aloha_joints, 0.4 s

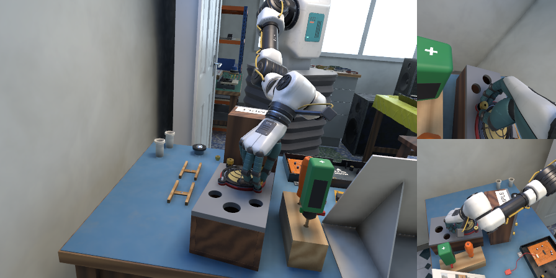R joints 40 26 49 -13 -73 62, 538 -574 139, -1 0 -100, 26 -96 0, 14, tips 15 34 123, 24 63 126, 6 63 125, -10 43 56, -22 42 51. Torso joints 440. Base. Camera 987 -962 456, -82 45 -36, 46 89 7
[0.694, 0.456, 0.856, -0.225, -1.275, 1.088, 0.15, 0.015, 0.034, 0.123, 0.024, 0.063, 0.126, 0.006, 0.063, 0.125, -0.010, 0.043, 0.056, -0.022, 0.042, 0.051, 0.440, 0.000, 0.000, 0.000]

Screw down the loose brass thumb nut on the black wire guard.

[0.510, 0.640, 1.109, 0.393, -1.064, 0.259, 0.15, 0.015, 0.033, 0.123, 0.024, 0.063, 0.125, 0.006, 0.062, 0.125, -0.010, 0.043, 0.055, -0.022, 0.042, 0.051, 0.440, 0.000, 0.000, 0.001]
